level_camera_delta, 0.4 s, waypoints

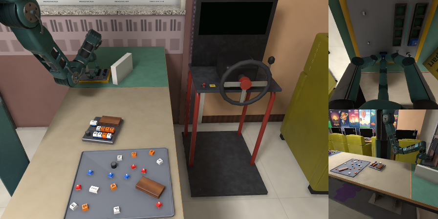R -413 659 1241, 0 100 0, 88 0 -48, 6, tips 0 -14 153, 12 7 152, -5 3 152. Base. Camera 1495, 0 58 81, 100 -1 0

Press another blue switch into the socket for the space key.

R500501500500500500508t500497499i504502500m497502500 B500500500
